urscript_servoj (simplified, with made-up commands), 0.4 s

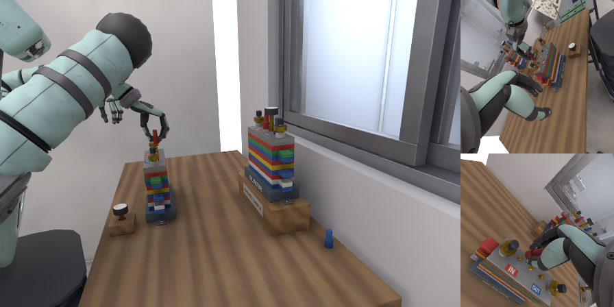R joints 145 19 -91 89 -121 109 -100, 455 129 1004, 0 0 -100, 95 -31 1, 12, tips 13 26 104, 20 50 105, 5 50 105. L joints 99 127 -64 122 -63 83 117, 371 340 1042, 0 0 -100, -50 87 0, 34, tips 13 -16 104, 20 -62 105, 5 -63 105. Torso joints 137. Base. Camera 222 -668 1180, 50 82 -28, 85 -53 -5
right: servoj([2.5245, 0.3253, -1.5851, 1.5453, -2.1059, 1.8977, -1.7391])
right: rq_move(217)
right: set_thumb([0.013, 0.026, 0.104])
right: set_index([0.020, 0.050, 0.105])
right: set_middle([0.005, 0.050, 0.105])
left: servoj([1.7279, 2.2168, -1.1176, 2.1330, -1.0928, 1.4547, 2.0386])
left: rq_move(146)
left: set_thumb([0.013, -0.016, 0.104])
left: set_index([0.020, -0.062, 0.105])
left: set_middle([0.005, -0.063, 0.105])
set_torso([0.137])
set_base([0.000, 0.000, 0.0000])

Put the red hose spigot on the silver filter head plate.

right: servoj([2.5095, 0.3142, -1.5812, 1.5525, -2.1161, 1.8798, -1.7182])
right: rq_move(255)
right: set_thumb([0.013, 0.035, 0.102])
right: set_index([0.019, 0.046, 0.104])
right: set_middle([0.005, 0.046, 0.103])
left: servoj([1.7270, 2.2169, -1.1199, 2.1335, -1.0917, 1.4525, 2.0376])
left: set_index([0.020, -0.063, 0.105])
set_base([0.000, 0.000, 0.0001])
